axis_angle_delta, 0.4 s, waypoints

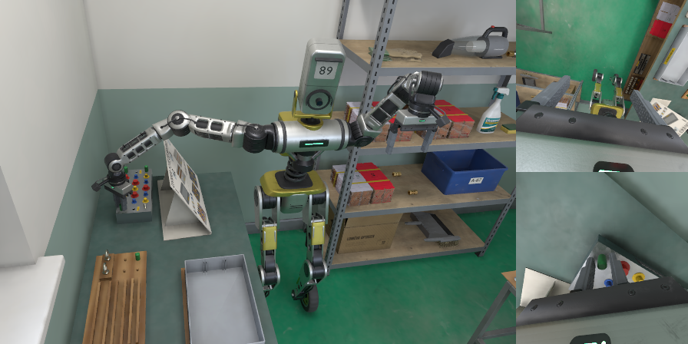R 13 -752 78, 0 0 -100, -71 -70 0, 27. L 437 160 546, 0 0 -100, 0 -100 0, 110. Base. Camera 1326 -538 1109, -80 21 -56, 21 97 7

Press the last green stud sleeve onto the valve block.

right position: 0.0 0.0 0.8; rotation: -0.12 0.68 -0.72 0.5; gripper: 3.2
base: 0.1 0.0 0.0
